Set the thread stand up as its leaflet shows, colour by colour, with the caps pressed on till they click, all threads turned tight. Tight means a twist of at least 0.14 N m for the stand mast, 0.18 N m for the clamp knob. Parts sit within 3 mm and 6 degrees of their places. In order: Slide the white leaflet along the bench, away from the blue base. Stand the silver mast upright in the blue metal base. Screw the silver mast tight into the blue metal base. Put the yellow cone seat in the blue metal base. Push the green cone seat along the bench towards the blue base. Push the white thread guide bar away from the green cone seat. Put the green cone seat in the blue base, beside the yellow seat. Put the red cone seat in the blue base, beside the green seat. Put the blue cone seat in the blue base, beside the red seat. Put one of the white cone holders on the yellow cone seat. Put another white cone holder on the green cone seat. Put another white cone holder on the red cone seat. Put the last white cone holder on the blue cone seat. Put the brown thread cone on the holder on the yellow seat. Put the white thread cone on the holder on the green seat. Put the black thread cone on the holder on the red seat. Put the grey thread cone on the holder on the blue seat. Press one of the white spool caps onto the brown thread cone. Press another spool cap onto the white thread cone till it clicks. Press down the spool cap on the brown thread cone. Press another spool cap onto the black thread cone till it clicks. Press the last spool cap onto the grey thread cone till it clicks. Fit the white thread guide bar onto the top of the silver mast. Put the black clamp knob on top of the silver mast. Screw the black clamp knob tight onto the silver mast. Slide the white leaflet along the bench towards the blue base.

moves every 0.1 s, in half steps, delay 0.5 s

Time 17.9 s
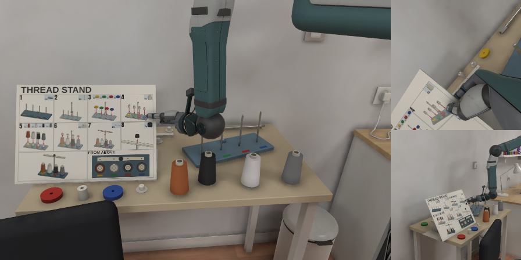C526 R468589449402503520520545587000t516539624i516553625m507545563e515489411

hold
hold
R489500498500498502500
R481500496
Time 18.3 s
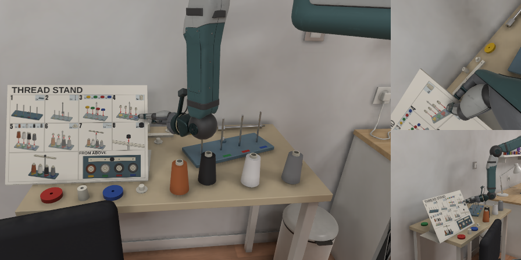C526 R463589448402503517517545588000t516539624i516553625m507545563e513489409

R472500496500496500500
R467500497500496500500
R464500495500494500500
R464500493500494502500
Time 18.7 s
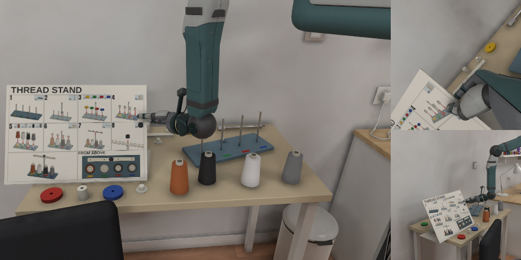C526 R463589448402503517516545588000t516539624i516553625m507545563e513489408

R464500493500494502500
R462500494
R464500495500496500500
R466500495500496500500
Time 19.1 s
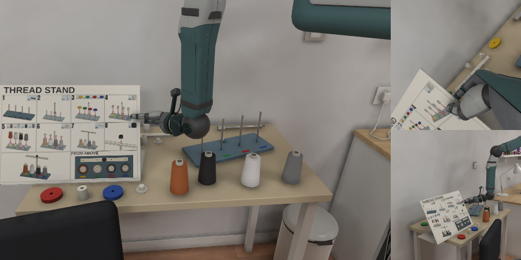C526 R456589447401502514513545588000t516539624i516553625m507545563e511490406

R468500495500496500500
R470500494500496500500
R477500497
R483500497500498500500
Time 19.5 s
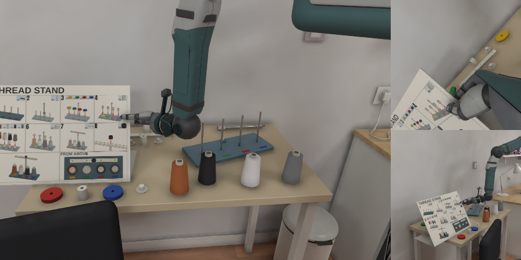C526 R449589446401501510510545589000t516539624i517553625m507545563e509491404

hold
R496500499
hold
hold
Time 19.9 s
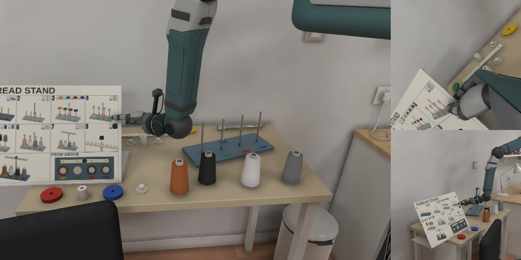C526 R443589445400501507507545589000t516539624i517553625m507545563e508493402

hold
hold
Rt500504499i500497499
Rt500501500i500499500
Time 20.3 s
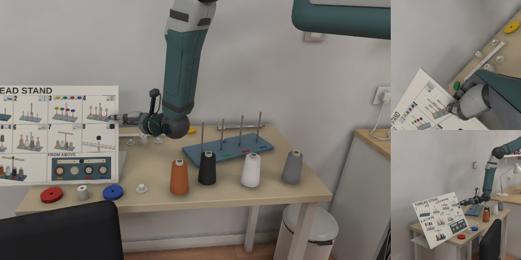C526 R442589445400501507506545589000t516539624i517553625m507545563e508493401

Rt500498500i500502500
Rt500496500i499504500
Rt500489500i499512500m500500502
Rt500488500i499514500m500500504
Ri499510500m500499504
Rm500499507
Rm500500504
Rm500501504
Rm500500502
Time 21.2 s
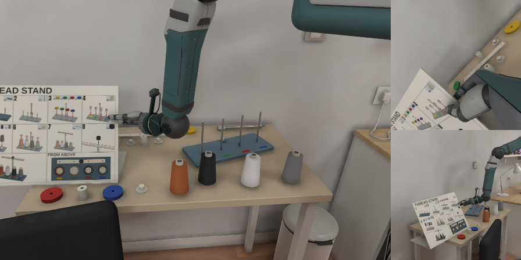C526 R442589445400501507506545589006t516532624i516561625m507545564e508493401

Rm500500502
Rm499500502
hold
Rm500500502
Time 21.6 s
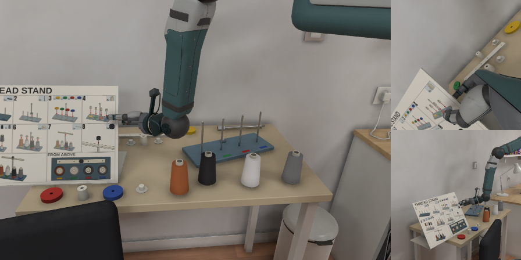C526 R442589445400501507506545589016t516525624i515568625m507544571e508493401

R508498500
R523496501500502500500
R539496502500506500500
R552494503500506502500
R556492504500508502500
R552492505500508500500
R538494504
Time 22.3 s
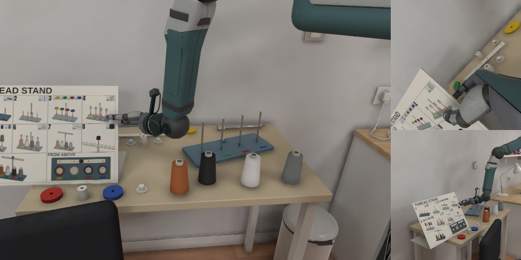C526 R443589445400501507507545589016t516525624i515568625m506544574e508492402

R518498500
R504500499
hold
hold
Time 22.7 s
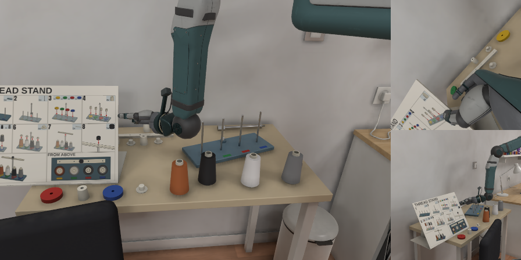C526 R453587445401500512511545589016t516525624i515568625m507544574e510489406

Rt499499501i500502501
Rt499491502i500510502m499501510
Rt499479502i501522502m498512534
Rt500470499i505530499m498538547
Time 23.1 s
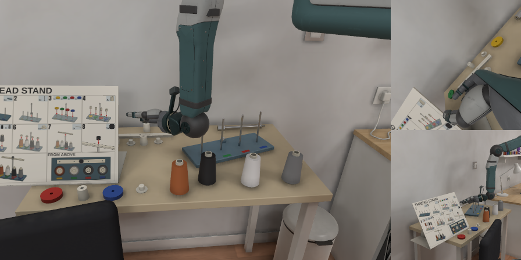C526 R457587446401501514512545588016t516525624i515568625m507544574e510489406

Rt501472497i506523498m499558537
Ri506516497m502544517
Ri505507498m502526502
Rt500497499i503503499m502512500
hold
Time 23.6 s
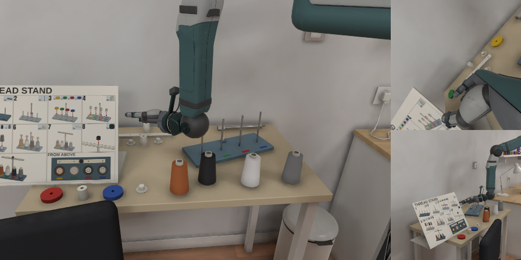C526 R457587446401501514512545588040t514511626i516585627m505548598e510489406

hold
hold
R514496515503504495500t500514501i500487501m500490499
R532490534506506490500t500517501i500484501m500488499
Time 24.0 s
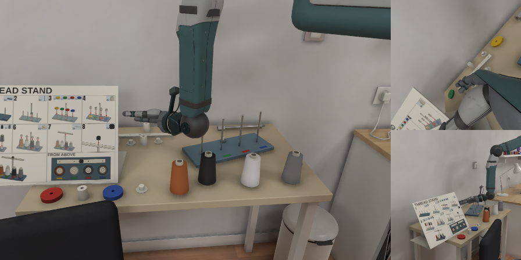C526 R457587446401501514512545588096t516489623i523605624m506601625e510489406

R551484555510510481500t500515501i500486501m500489500
R564480568515510474500t500513500i500488500m500487500
R569478573518510468500t500514500i500488500m500487500
R568478569517508466500t500513500i500489500m500488500
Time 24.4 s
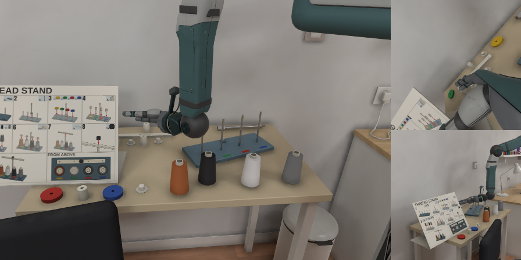C526 R457587446401501514513545588096t515488623i524605624m507606626e511488407

R565478564515504464500t500511500i500488500m500488500
R562480560514502462500t500509500i500488500m500488500
R559480557514500462500t500508500i500494500m500488500
R557480555512500463500t500502500i500496500m500495500
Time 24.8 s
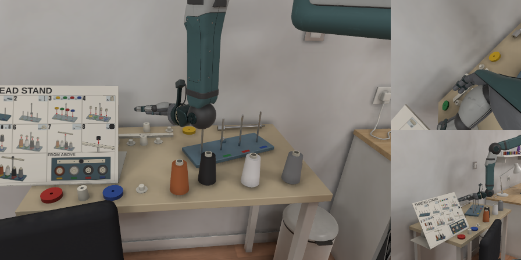C526 R468584457403514520524535591064t515508624i524585626m507589625e517481415

R556482551512498463500t500503500m500496500
R554482552510496461500t500502499i500497499m500499499
R554482550510494461500t500502500i500499500m500498500
R554482550508494461500t500503500i500498500
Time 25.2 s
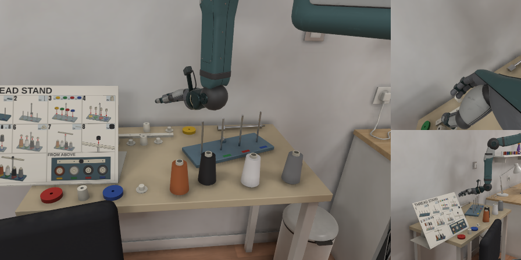C526 R481581470410536526533517593035t515522624i524570626m507574625e525471423

R555482547506492462500t500499500i500501500m500501500
R555482546506492460500t500499500m500500501
R554482544504490462500t500499500
R555484546504490462500m500499500
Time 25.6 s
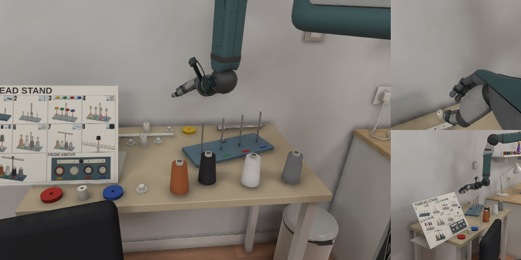C526 R492578481422556528534500594027t515526624i524567625m507569625e532463428

R557482547504488462500
R559484547502488461500
R561482546500486461500
R563482546500486461500
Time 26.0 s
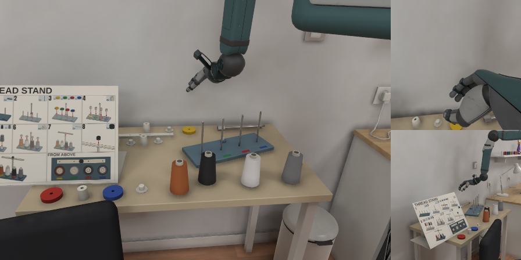C526 R504575490439574527526487596028t515526624i524568625m507569626e539455431

R565482547500486463500
R570482550498486464500
R579480553496486462500
R585480553496486464500
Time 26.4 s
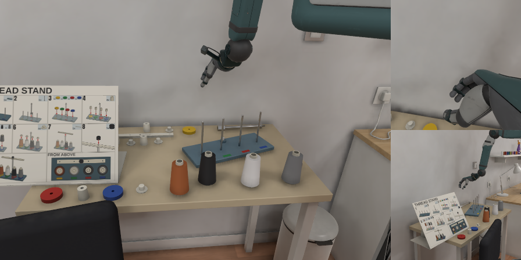C526 R516572500459588524514480597027t515526624i524568625m507568625e546449433

R582480550498488470500
R575484543496490474500
R558486533496494482500
R542490522498498490500
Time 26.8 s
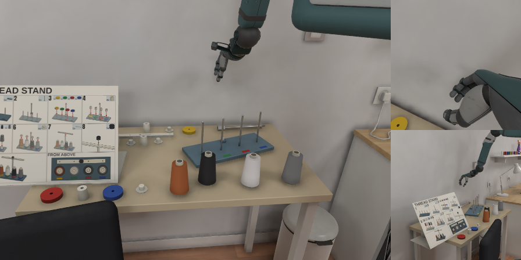C526 R530569509481596520498479598027t515526624i524568625m507568625e554445434

R523496511
R509500504500500498500
R502500502
hold
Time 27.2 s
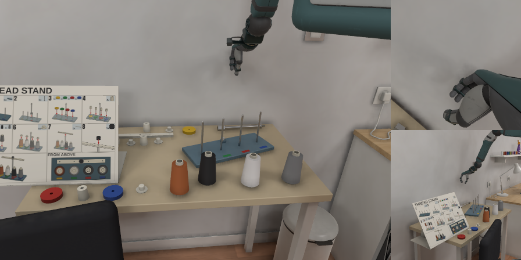C526 R547566519500599517486483598027t515526624i524568625m507568625e561444435

hold
R500506500
R500514500e500514500
R500526498e500526500
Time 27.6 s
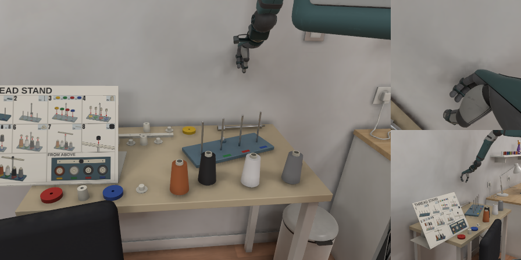C526 R551565521503599516485485598027t515526624i524568625m507568625e563445435

R500536498e500536498
R500544500e500544500
R500552500e500552502
R500552500e500552502
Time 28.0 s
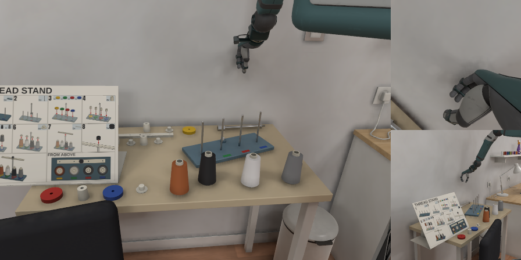C526 R551566521503599516485485598027t515526624i524568625m507568625e563446435

R500550500e500550500
R500548500e500550500
R500548500e500548500
R500546500e500546500
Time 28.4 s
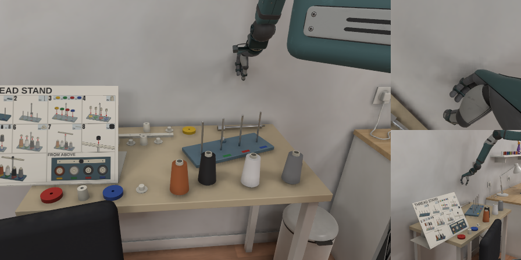C526 R551575521503599516485485598027t515526624i524568625m507568625e563455435

R500542500e500542500
R500540500e500540500
R500538500e500540500
R500542500e500542500
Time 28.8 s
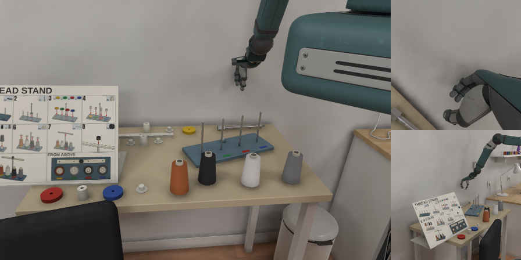C526 R551585521503599516485485598027t515526624i524568625m507568625e563465435

R500542500e500542500
R500540500e500540500
R500540500e500540500
R500538500e500538500
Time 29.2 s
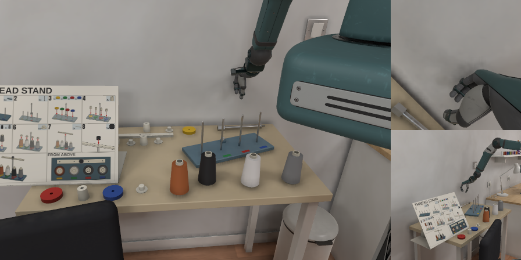C526 R551594521503599516485485598027t515526624i524568625m507568625e563474435

R500536500e500536500
R500534500e500534500
R500534500e500534500
R500534500e500534500
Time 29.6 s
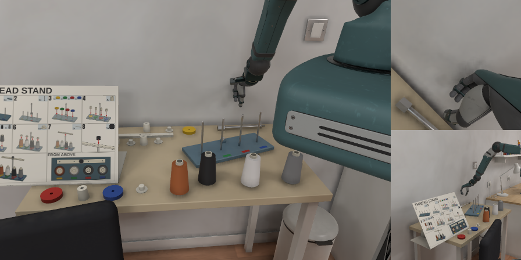C526 R551602521503599516485485598027t515526624i524568625m507568625e563482435

R500532500e500534500
R500534500e500536498
R500536498e500536498
R500532498e500532498
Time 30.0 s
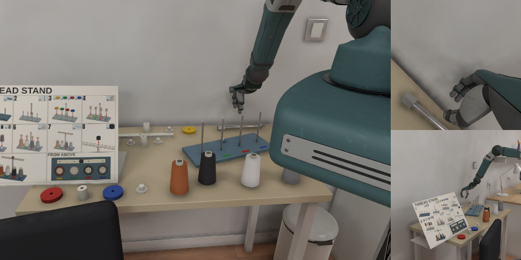C526 R551610521503599516485485598027t515526624i524568625m507568625e563489435

R500520500e500522498
hold
hold
hold
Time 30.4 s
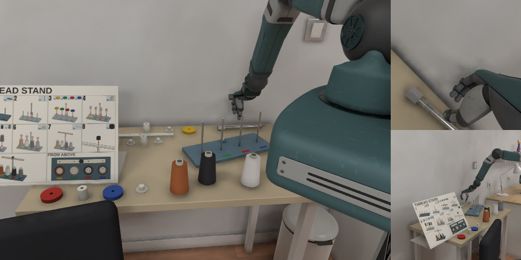C526 R551617521503599516485485598027t515526624i524568625m507568625e563497435

hold
hold
R500518500
R498534500
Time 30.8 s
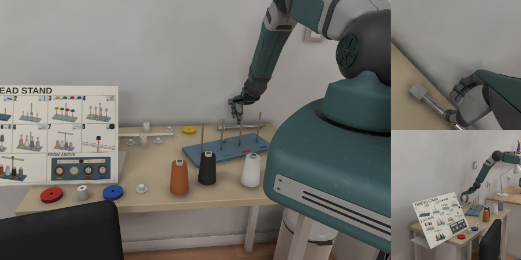C526 R551619521503599516485484598027t515526624i524568625m507568625e563499435

R498542500
R500538500
R500532498
R500524498
R500514500
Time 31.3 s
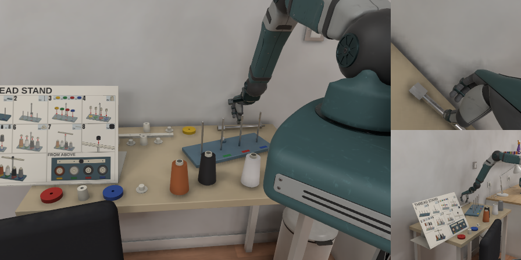C526 R551622521503599516485485598027t515526624i524568625m507568625e563502436

hold
R500508500t500504500i500496500m500495500
hold
Ri500496500m500495500
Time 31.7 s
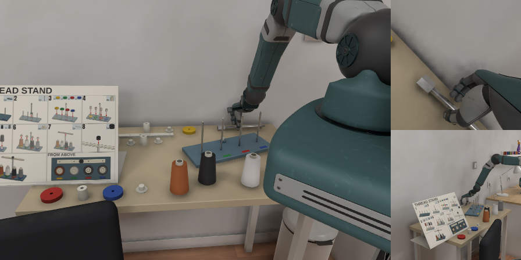C526 R551629521502599516485485598027t515526624i524568625m507568625e562508436

Rt500503500i500497500
Rt500501500i500499500
Rt501505499i500498499m500497499
Rt501509498i499496499m500495498
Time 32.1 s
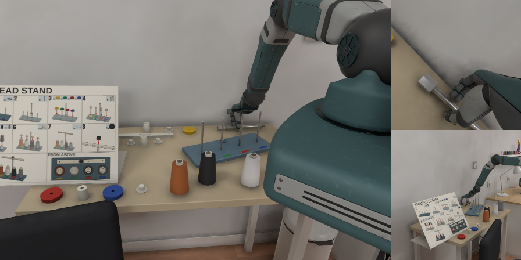C526 R551629521502599516485485598024t515527624i524566625m507565625e562508436

hold
hold
Ri500498500m499496499
Rt500505499
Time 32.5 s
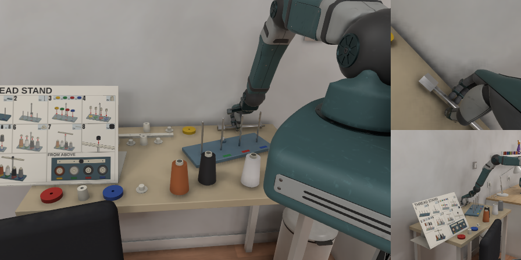C526 R551629521502599516485485598016t515531624i524562625m507561625e562508436

Ri500497499
Rt500506499m500496499
Ri500497499
hold
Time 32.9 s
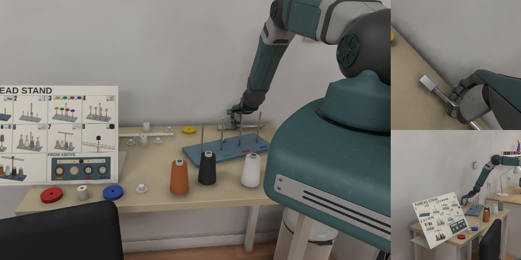C526 R551630521502599516485485598010t515535623i523560625m507559624e562509436

Rt500507498m500495498
hold
hold
R497504495
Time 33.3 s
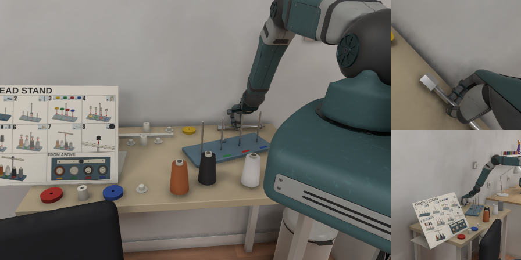C526 R551630521502599516485485598009t515535623i524559625m507559625e562509436

R493502487500498500500
R490502480
R488502474500496500500
R488502474
R489502476
R490502480500498500500
R490502484t501505499m500496499
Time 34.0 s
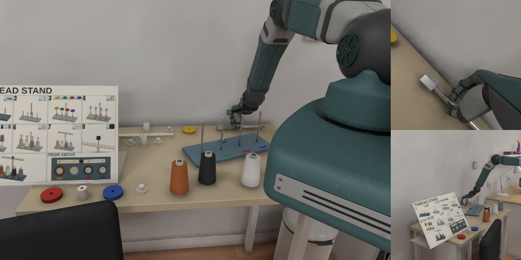C526 R549630519502599516484484597009t515536623i524559625m507559625e562507436

R494502489t500502500i500499500m500499500
Rt500499500i500501500m500501500
Rt500497500i500503500m500503500
Rt500494500i500505500m500505500
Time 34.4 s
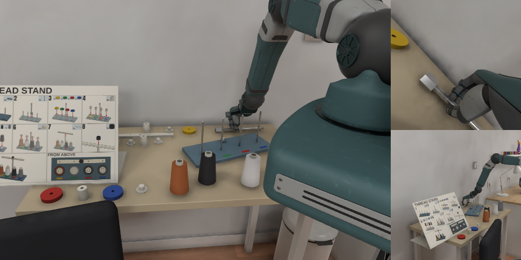C526 R547630514502599516482484597009t515536623i524559625m507559625e560505436

Rt500490500i500508500m500508499
Rt500489501i500505500m500506500
Rt500488501
Rt500490502
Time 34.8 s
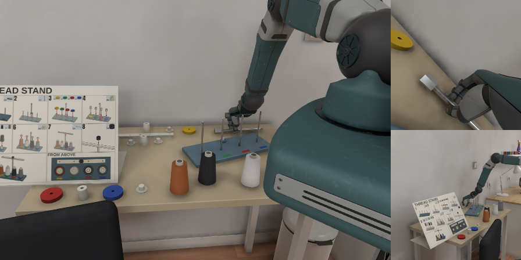C526 R547630513502599517482484597011t515535623i524561625m507561625e560505436

Rt500490502
Ri500501501
hold
hold
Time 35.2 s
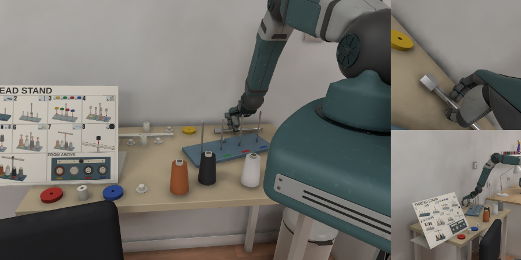C526 R547629513502599517482484597025t515528623i524568625m507568625e560504436

R506490499
R517472503500502498500
R539452510499504496500t500499501
R560446514497506495500t500505500
R575450517494508493500
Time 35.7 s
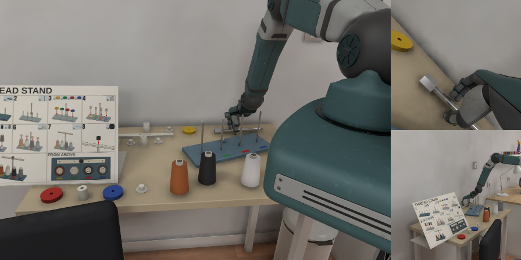C526 R547629513502599517482484597029t515524624i524569626m507568625e560504436

R577462516494506493500t500505499
R568482514497506495500
R553504509497506497500
R534520505
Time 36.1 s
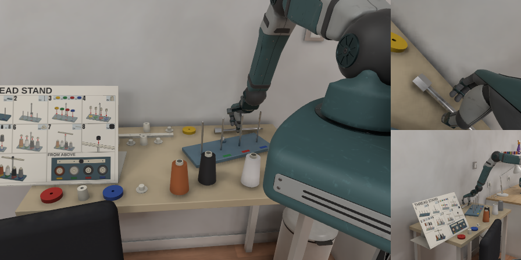C526 R552623514504599516483485597034t515520625i524569626m507568625e564497435

R517528503
R506518501
R502508500
hold
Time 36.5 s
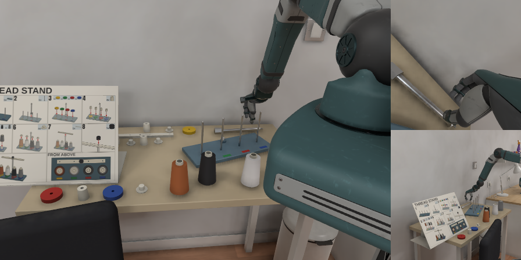C526 R566617517508599512487489599028t515525624i524569626m507568625e570494434

hold
R500500500500500500500
hold
hold
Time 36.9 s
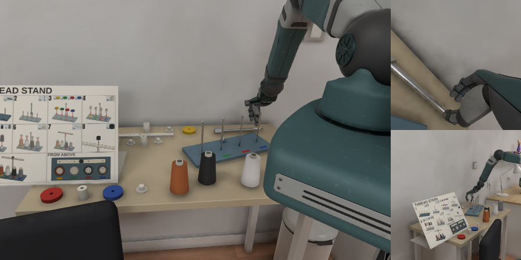C526 R569621517509599511488490599028t515526624i524569626m507568625e571498435

R500514502
R500528502
R500536502
R500534500
R500528500
R500520500
R500512500
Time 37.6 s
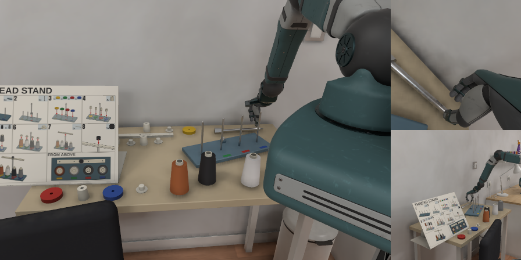C526 R570623517509599511488490599028t515526624i524569626m507568625e572500436

hold
hold
Rt500503500i500494499m500495500
hold
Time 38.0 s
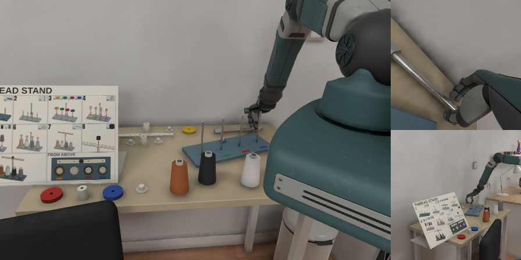C526 R570629518509599511488490599028t515526624i524569626m507568625e572505436

Ri500494500m500495500
Rt500504500
hold
Rt500501500
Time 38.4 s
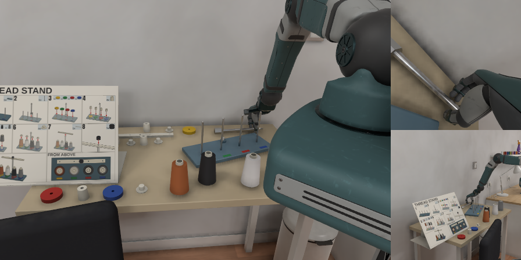C526 R570629518509599511489490599026t515526624i524567626m507567625e572506436

Rt501503499i500498499m500497499
Rt501508498i499496498m499495498
Rt502512497i499494498m499494498
hold
